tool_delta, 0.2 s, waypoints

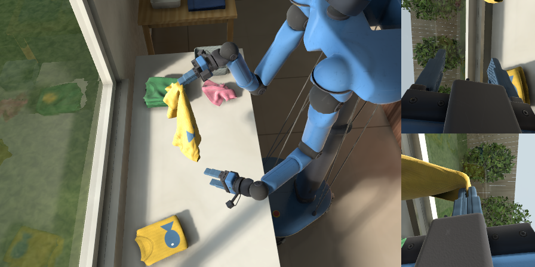R -125 1062 977, -86 31 -40, -28 -95 -13, 3. L -22 1352 699, -84 31 44, 27 95 -14, 70. Base. Camera 1676, -4 83 56, 100 5 0

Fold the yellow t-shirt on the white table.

R499500500500500500497 L500500500 B500499500
